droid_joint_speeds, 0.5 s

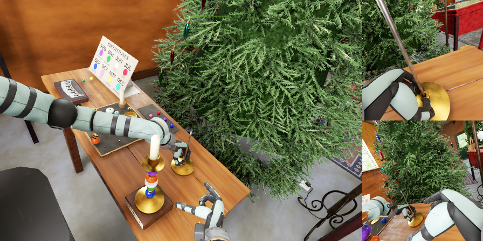R joints 4 40 -9 111 98 -49 43, 432 -175 184, 0 93 -37, 100 0 0, 61, tips 13 -11 103, 13 89 104, 5 36 63. L joints 45 10 -41 59 37 -56 81, 578 -3 23, -1 -47 -88, -98 -17 10, 8, tips 15 -24 90, 15 -53 92, 5 -37 56. Torso joints 360. Base. Camera 172 -323 662, 56 52 -64, 76 -63 15

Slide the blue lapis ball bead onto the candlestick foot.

[0.00, 0.00, 0.00, 0.00, 0.00, 0.00, 0.00, 0.25, 0.000, 0.000, 0.000, 0.000, 0.000, 0.000, 0.000, 0.000, 0.000, -0.19, 0.20, 0.05, 0.39, -0.10, 0.05, 0.02, 0.65, -0.005, 0.025, 0.001, -0.005, -0.030, 0.000, 0.000, 0.000, 0.009, 0.000, 0.000, 0.000, 0.000]
